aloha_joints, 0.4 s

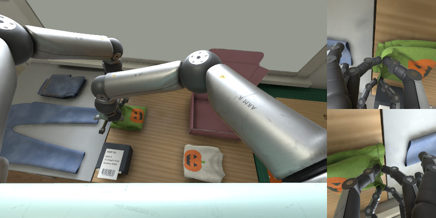R joints 82 -20 -110 69 -58 -16 99, 479 248 67, 27 22 -94, 15 95 27, 0, tips 0 -11 145, 23 78 145, 0 5 144, -23 79 145. L joints 96 21 -130 75 -66 18 -130, 562 235 66, -16 12 -98, -9 -99 -11, 0, tips 0 12 144, 23 -78 145, 0 -6 144, -23 -77 145. Torso joints 749. Base. Head 0 57. Camera 126 2 702, 54 0 -84, 0 -100 0
[1.680, 0.360, -2.267, 1.312, -1.149, 0.321, -2.277, 0.00, 0.000, 0.012, 0.144, 0.023, -0.078, 0.145, 0.000, -0.006, 0.144, -0.023, -0.077, 0.145, 1.440, -0.345, -1.915, 1.208, -1.011, -0.288, 1.721, 0.00, 0.000, -0.011, 0.145, 0.023, 0.078, 0.145, 0.000, 0.005, 0.144, -0.023, 0.079, 0.145, 0.749, 0.000, 0.000, 0.000, -0.001, 0.999]

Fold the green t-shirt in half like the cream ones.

[1.621, 0.383, -2.227, 1.275, -1.164, 0.273, -2.320, 0.00, 0.000, 0.006, 0.142, 0.023, -0.078, 0.145, 0.000, -0.002, 0.142, -0.023, -0.077, 0.146, 1.399, -0.372, -1.944, 1.147, -0.961, -0.289, 1.681, 0.00, 0.000, -0.004, 0.141, 0.023, 0.078, 0.145, 0.000, -0.001, 0.142, -0.023, 0.078, 0.145, 0.749, 0.000, 0.000, 0.000, -0.002, 0.999]
